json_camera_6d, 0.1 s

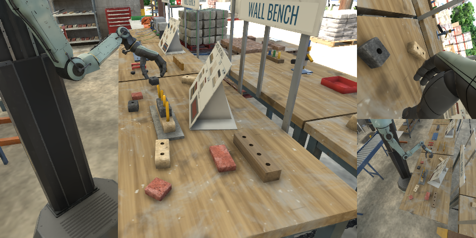R -133 -244 1272, 25 97 2, 90 -24 36, 68, tips 19 12 149, 28 99 150, 5 99 150, -16 100 146. Base. Camera 1359, -4 -87 -49
{"arm": {"position": [-0.133, -0.244, 1.272], "rotation": [-0.349, 0.069, 0.934, 0.902, -0.245, 0.355], "gripper": 0.068, "thumb": [0.019, 0.012, 0.149], "index": [0.028, 0.099, 0.150], "middle": [0.005, 0.099, 0.150], "ring": [-0.016, 0.100, 0.146]}, "base": [0.000, 0.000, 0.000]}

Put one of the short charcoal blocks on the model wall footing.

{"arm": {"position": [-0.143, -0.260, 1.313], "rotation": [-0.339, 0.193, 0.921, 0.888, -0.258, 0.381], "gripper": 0.068, "thumb": [0.019, 0.012, 0.149], "index": [0.028, 0.099, 0.150], "middle": [0.005, 0.099, 0.150], "ring": [-0.016, 0.099, 0.146]}, "base": [0.000, 0.000, 0.000]}
